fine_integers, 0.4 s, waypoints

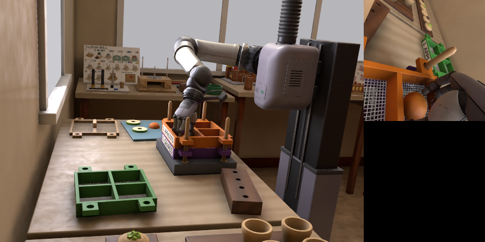R 409 127 85, 0 0 -100, 67 74 0, 33, tips 13 8 105, 13 70 105, 5 36 62, -8 34 55. Base. Camera 686 1181 420, -23 -94 -25, -97 22 7
40854,12719,8547,-11360,-29282,-20,3265,1300,799,10455,1260,7013,10529,510,3634,6187,-823,3385,5506,0,0,0

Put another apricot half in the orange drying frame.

40782,12673,19015,-11360,-29288,-24,3294,1325,856,10459,1263,7035,10530,512,3636,6200,-823,3347,5490,-11,5,0
